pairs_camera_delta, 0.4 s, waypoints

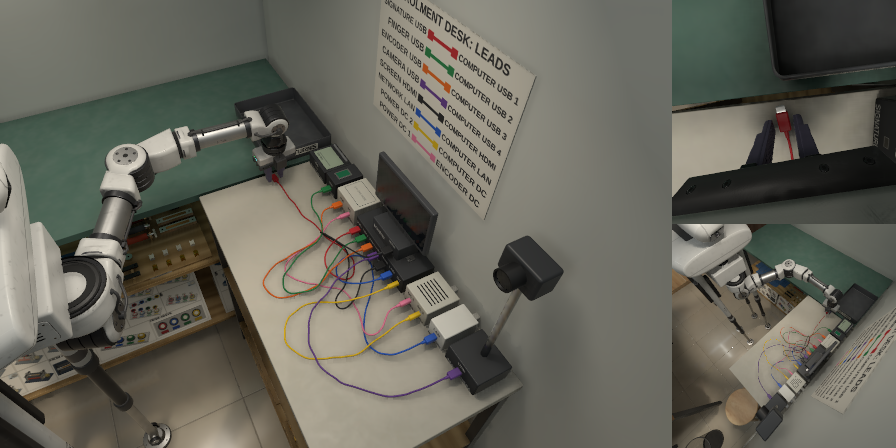R -181 -144 1396, -10 54 84, 84 -41 36, 27. Base. Camera 976, 1 -66 -75

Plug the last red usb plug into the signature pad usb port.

position x=+0 y=+5 z=+6 rotation rx=+0.0 ry=+0.4 rz=+0.4 grip=-27 | base forward=+1 left=+0 turn_left=+0.0
